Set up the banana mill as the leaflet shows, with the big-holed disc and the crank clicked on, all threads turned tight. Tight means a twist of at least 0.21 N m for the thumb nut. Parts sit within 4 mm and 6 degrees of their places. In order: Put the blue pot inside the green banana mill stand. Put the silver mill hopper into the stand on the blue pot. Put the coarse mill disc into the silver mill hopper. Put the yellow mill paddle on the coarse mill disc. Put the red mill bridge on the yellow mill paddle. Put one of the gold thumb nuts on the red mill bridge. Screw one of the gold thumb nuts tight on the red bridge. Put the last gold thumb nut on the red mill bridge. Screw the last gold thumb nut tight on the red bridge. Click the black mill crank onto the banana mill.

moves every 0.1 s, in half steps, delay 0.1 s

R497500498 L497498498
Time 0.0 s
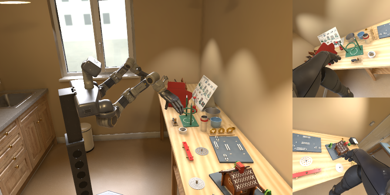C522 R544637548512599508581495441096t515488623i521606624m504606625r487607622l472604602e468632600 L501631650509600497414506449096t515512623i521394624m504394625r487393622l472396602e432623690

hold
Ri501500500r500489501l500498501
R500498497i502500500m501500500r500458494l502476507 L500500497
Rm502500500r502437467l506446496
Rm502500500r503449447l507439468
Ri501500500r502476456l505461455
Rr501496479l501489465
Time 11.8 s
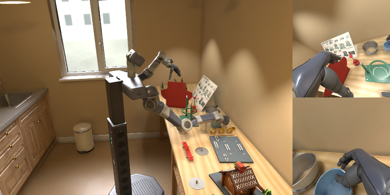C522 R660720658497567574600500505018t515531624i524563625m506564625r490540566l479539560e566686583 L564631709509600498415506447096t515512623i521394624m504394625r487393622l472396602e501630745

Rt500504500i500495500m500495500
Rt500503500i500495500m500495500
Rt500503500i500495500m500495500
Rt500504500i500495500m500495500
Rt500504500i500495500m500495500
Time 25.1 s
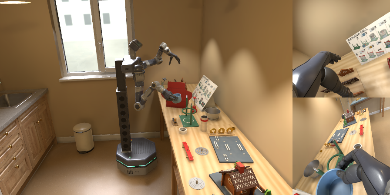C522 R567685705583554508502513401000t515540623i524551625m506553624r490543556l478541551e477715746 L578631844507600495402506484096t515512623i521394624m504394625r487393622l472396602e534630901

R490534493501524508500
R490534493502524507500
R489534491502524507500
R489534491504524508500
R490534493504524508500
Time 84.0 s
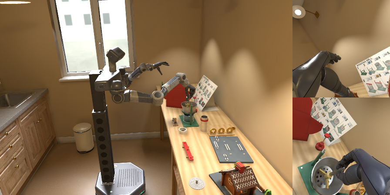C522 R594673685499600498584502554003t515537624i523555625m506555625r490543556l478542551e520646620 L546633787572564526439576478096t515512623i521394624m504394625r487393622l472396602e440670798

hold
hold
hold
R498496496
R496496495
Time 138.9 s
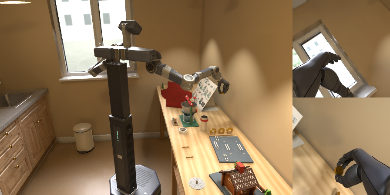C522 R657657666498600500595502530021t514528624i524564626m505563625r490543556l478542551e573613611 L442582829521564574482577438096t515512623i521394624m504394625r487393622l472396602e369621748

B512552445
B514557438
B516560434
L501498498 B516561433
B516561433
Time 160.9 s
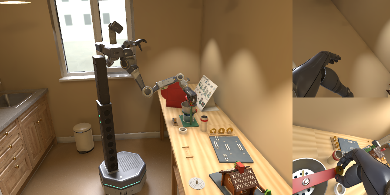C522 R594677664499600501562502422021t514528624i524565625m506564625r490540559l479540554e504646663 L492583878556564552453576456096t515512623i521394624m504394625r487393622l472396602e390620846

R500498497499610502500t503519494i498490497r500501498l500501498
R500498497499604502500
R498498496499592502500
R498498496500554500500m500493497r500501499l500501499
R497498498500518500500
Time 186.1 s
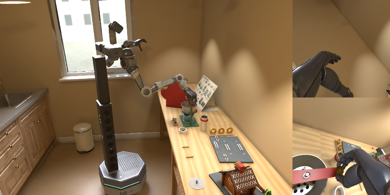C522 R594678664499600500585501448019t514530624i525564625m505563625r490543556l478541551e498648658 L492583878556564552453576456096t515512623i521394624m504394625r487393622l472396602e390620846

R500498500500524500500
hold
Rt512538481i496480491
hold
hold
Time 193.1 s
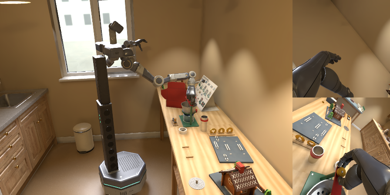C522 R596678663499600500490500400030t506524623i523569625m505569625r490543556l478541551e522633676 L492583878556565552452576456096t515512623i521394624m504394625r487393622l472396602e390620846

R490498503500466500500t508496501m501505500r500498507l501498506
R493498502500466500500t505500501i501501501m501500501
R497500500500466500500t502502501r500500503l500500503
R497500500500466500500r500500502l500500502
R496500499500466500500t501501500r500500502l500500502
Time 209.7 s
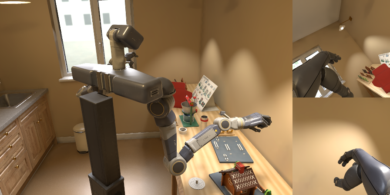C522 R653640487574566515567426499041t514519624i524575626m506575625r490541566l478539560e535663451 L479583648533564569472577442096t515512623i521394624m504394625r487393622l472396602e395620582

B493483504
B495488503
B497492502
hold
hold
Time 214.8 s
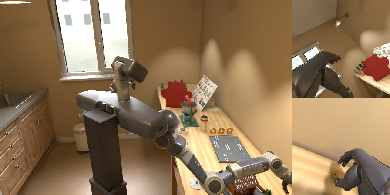C522 R681712448509600502598491482041t514519624i524575626m506575625r490541566l478539560e575676435 L480618642532564569472576442096t515512623i521394624m504394625r487393622l472396602e397656575

R515520477497506513500
R507510488 L496500499
hold
R497500498
hold
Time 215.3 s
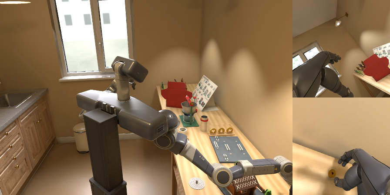C522 R685717442498600500598502478041t514519624i524575626m506575625r490541566l478539560e582668438 L480618642532564569472576442096t515512623i521394624m504394625r487393622l472396602e397656575

R497502498
R498520499499500502500
R498540499
R498546499
R498542499
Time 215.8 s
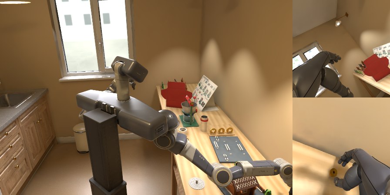C522 R684723442497600499598502478041t514519624i524575626m506575625r490541566l478539560e582669439 L480618642532564569472576442096t515512623i521394624m504394625r487393622l472396602e397656575

R498534499
R498526499
R497514500
hold
hold
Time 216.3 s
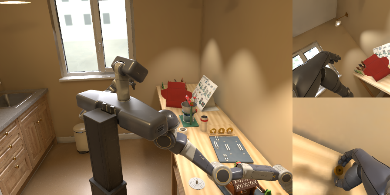C522 R684730442497600499598502478041t514519624i524575626m506575625r490541566l478539560e582669441 L480618642532564569472576442096t515512623i521394624m504394625r487393622l472396602e397656575

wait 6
Rt501505500i500494500m500495500
hold
Ri500494500m500495500
Rt500503500i500494500m500495500
Rt500503500i500494500m500495500
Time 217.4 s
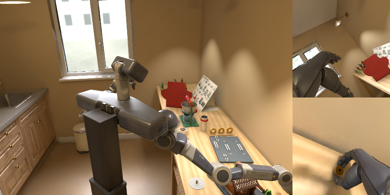C522 R684730442498600499598502478031t515524624i524568626m506570625r490541566l478539560e582669441 L480618642532564569472576442096t515512623i521394624m504394625r487393622l472396602e397656575

Ri500494500m500495500
Rt500503500i499493499m500495500
Rt500499500i499499499m500495500
Rt500501500i499498499m500499500
R498498499t501509498i499495499m500498499r500500499l501500499
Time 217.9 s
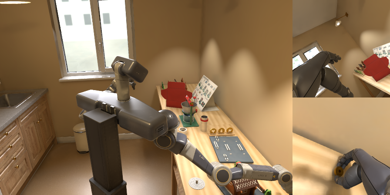C522 R684730442498600499598502478025t515523624i524563625m506563626r490541566l478539560e582669441 L480618642532564569472576442096t515512623i521394624m504394625r487393622l472396602e397656575

Rt501517496i499492498m500496497r500500497l501500497
Rm500495497
Ri499492498m500494498r500500497l501500497
Rr500500497l501501497
hold
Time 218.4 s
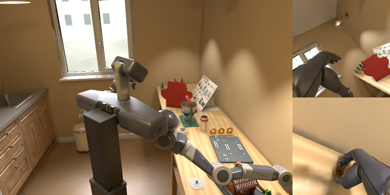C522 R685730442498600499598502478022t515526624i524562626m506563625r490540563l479539556e583669441 L480618642532564569472576442096t515512623i521394624m504394625r487393622l472396602e397656575

Rr500500497l500500498
Rr500500497l500500498
R497494500 L498496499
R497486500r500501497l500501498e501486496 L498486499e502488501
R498472499e502468497 L497474498e502474501
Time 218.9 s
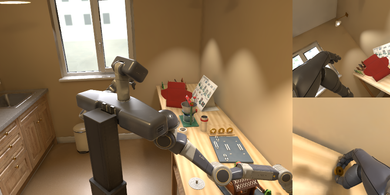C522 R684729442498600499598502478022t515526624i524562626m506563625r490540558l479540553e582668440 L480617642532564569472576442096t515512623i521394624m504394625r487393622l472396602e397654575

R500458497e501460498 L496460499e502462501
R497448498e498460499 L496450499e501454506
R496448499t502514497r500501499l500501499e500460500 L497450498e501452506
R497456500e502458501 L498458499e502458501
R498460499e502458501 L497462500e502462501
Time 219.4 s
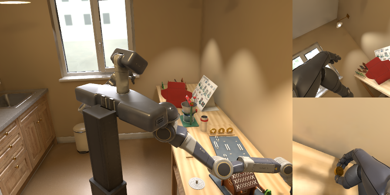C522 R684717442498600499598502478022t515526624i524562626m506563625r490542556l478541551e582657439 L480605642532564569472576442096t515512623i521394624m504394625r487393622l472396602e397643576

R498458499r499501499e502460501 L497460500e502462501
R498458499e502460501 L497458498e502460501
R498462499e500460503 L497462498e500462500
R497462500e500462503 L497464498e501464498
R497460500e502460501 L497464498e503464500
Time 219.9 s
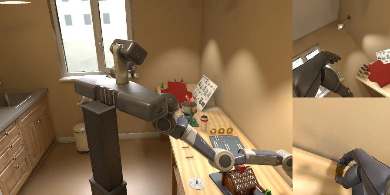C522 R685707442498600499598502478022t515526624i524562626m506563625r490542556l478541551e583648439 L480595642532564569472576442096t515512623i521394624m504394625r487393622l472396602e397634576

R498460499e502460501 L496462499e502464501
R497462498e502462501 L497464500e502464501
R497460500e499462502 L497462500e502462501
R497464500e500460503 L497466498e501466498
R498476499e502464504 L497476498e502476494
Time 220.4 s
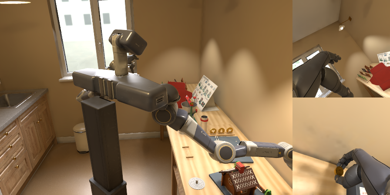C522 R685697442498600499598502478022t515526624i524562626m506563625r490543556l478541551e582638439 L480585642532564569472576442096t515512623i521394624m504394625r487393622l472396602e397624576

Re501478506
hold
R497498500
hold
hold
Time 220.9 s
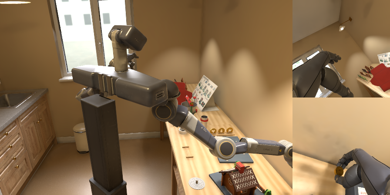C522 R685695442498600499598502478022t515526624i524562626m506563625r490543556l478541551e583634440 L480583642532564569472576442096t515512623i521394624m504394625r487393622l472396602e397621575

R483478515500488500500
R469456534500476500500
R459444544500470500500
R455440549500466500500t502516496i499491497m500492497r500501500
R455438552500464500500t502518495i498490497m499492496
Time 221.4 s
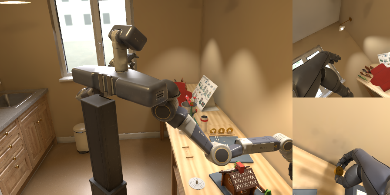C522 R677685451498600499600502499022t515526624i524562626m506563625r490543556l478541551e576640436 L480583642532564569472576442096t515512623i521394624m504394625r487393622l472396602e397621575

R457438553502464501500t502520494i498489496m499491496
R456442554502464501500e491504488
R453446555500464500500
R452454556500462500500i498490497
R449464559500462503500
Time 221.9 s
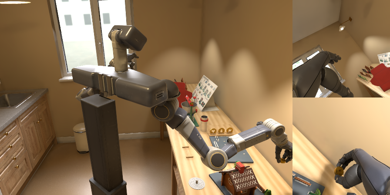C522 R667671465499600499596501529021t515526624i524562625m505563625r490543556l478541551e573642434 L480583642532564569472576442096t515512623i521394624m504394625r487393622l472396602e397621575

R447476565500464503500
R445484569502464501500
R445490569502464501500
R446492570500466500500e497506508
R445494571500466500500e500504507
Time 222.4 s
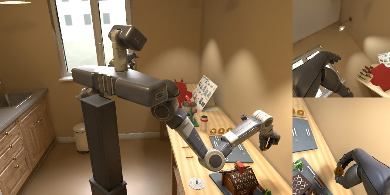C522 R651666486499600499578502563021t515527624i524562626m505563625r490543556l478541551e571645436 L480583642532564569472576442096t515512623i521394624m504394625r487393622l472396602e397621575

R444492570502464501500e501502511
R444492570502464501500t501516495i499490497m500493497e503502515
R445494569500464500500t500513497i499492498m500494498e505500516
R444496570500464500500
R444494570502466501500
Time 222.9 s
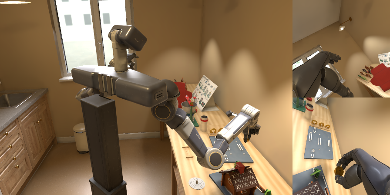C522 R637665505499600498552502585021t514526624i525562626m505563625r490543556l478541551e571646440 L480583642532564569472576442096t515512623i521394624m504394625r487393622l472396602e397621575

R445494569502466501500
R445494569500464500500
R445492569500464500500
R446492570500464500500
R446494570500466500500e521484529
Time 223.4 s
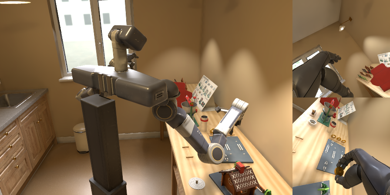C522 R622663525499600498521502598021t514526624i524561626m505563625r490543556l478541551e575645448 L480583642532564569472576442096t515512623i521394624m504394625r487393622l472396602e397621575

R445494569502466501500t502514497
R445494569502464501500
R445494569500464500500
R445494569500466500500t502514496
R445494569502466501500
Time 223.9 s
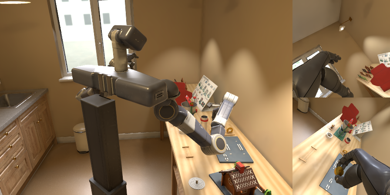C522 R607662544499600498487502599021t514526624i525562626m505563625r490543556l478541551e579640459 L480583642532564569472576442096t515512623i521394624m504394625r487393622l472396602e397621575

R445494569502464501500
R445494569501464498500
R445492569501466498500t502515496i498492497e511468561
R445492569502466501500t502514497e508466564
R450494562502468501500t502515496e503468565
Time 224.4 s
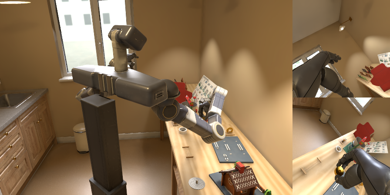C522 R592661564500600498455502589021t515526624i524562626m505563625r490543556l478541551e582632475 L480583642532564569472576442096t515512623i521394624m504394625r487393622l472396602e397621575

R456496554502472501500t502517496i498491497m500493497
R467494540500478500500t502519495i498490497m500492497
R476496527500484500500t503520494m500491496
R489496511t502517495i498491497m500493497
Rt502513497i499492498m501494498
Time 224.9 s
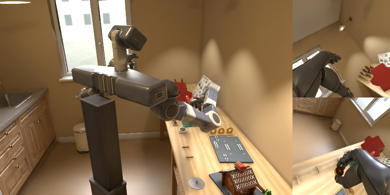C522 R584660575500600497440502580021t515527624i524562626m505563625r490543556l478541551e581627486 L480584643532564569473576442096t515512623i521394624m504394625r487393622l472396602e397621575

R501498496503500500500
hold
Ri498492497
hold
hold
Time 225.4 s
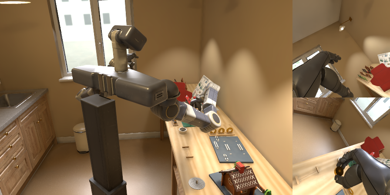C522 R584660575500600499440501580022t515526624i524562626m507563625r490543556l478541551e581627486 L480583642532564569472576442096t515512623i521394624m504394625r487393622l472396602e397621575

hold
R499498494
Rt501515496
hold
R501500496t501516496m499493497
hold
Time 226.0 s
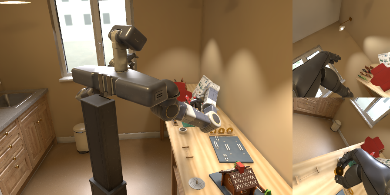C522 R584660575500600499440501580022t515526624i524562626m506563625r490543556l478541551e581627486 L480583642532564569473576442096t515512623i521394624m504394625r487393622l472396602e397621575

hold
B501503498
Rt501514497m500494498 B501506497
B502509495
B502512494
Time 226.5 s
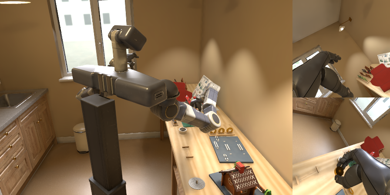C522 R584660575500600499440501580022t515526624i524562626m506563625r490543556l478541551e580627487 L480583644533564569472576442096t515512623i521394624m504394625r487393622l472396602e396621577

B503516492
B504519490
B505521489
B505523487
B506526486
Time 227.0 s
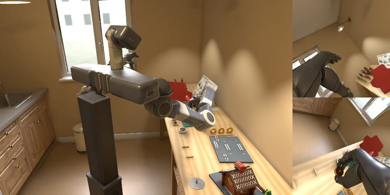C522 R582660580500600499443501582022t515526624i524562626m506563625r490543556l478541551e574627491 L480583653536564568470576443096t515512623i521394624m504394625r487393622l472396602e394621589

B506530484
B507533483
B508535481
B508537480
B509540479
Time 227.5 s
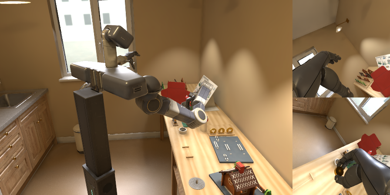C522 R578660587500600499449501586022t515526624i524562626m506563625r490543556l478541551e564627500 L482583667540564565466576445096t515512623i521394624m504394625r487393622l472396602e392621609

B510542477
B510544476
B510547475
B511549474
B512551472
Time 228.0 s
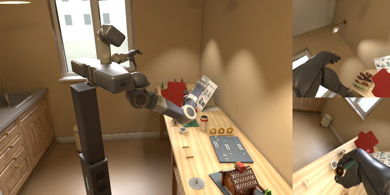C522 R574660598499600499457501591022t515526624i524562626m506563625r490543556l478541551e552627512 L485583686546564561461576449096t515512623i521394624m504394625r487393622l472396602e390621637

B512553472
B512555471
B513556470
Rt501515496i499493498m500494497 B513557469
B514559468
